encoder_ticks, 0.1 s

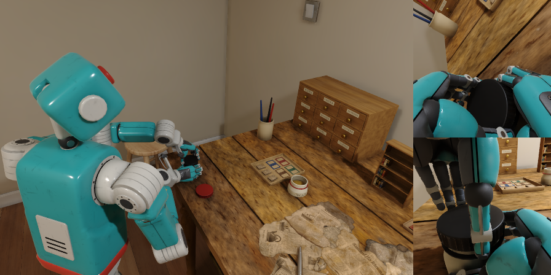R joints 13 12 -32 110 -49 -69 127, 410 -114 780, 85 22 -49, 32 -94 14, 53, tips 11 -1 82, 14 61 83, 3 62 83, -8 60 80, -17 60 72. L joints 84 0 -85 74 50 -64 45, 407 -113 809, -1 1 -100, -83 56 1, 52, tips 11 -4 83, 14 -67 83, 2 -64 83, -8 -60 80, -18 -61 71. Torso joints 252. Camera -308 -426 1403, 80 28 -54, 32 -95 -1
2196,2189,1687,3303,1496,1266,3497,53,11,-1,82,14,61,83,3,62,83,-8,60,80,-17,60,72,3002,2045,1086,2889,2617,1322,2554,52,11,-4,83,14,-67,83,2,-64,83,-8,-60,80,-18,-61,71,252

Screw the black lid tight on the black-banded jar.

2195,2189,1688,3301,1498,1269,3501,38,9,22,80,13,49,83,4,55,82,-7,56,80,-26,61,71,2996,2062,1118,2818,2822,1417,2148,37,11,-26,79,14,-55,86,3,-58,83,-8,-59,81,-19,-62,72,252
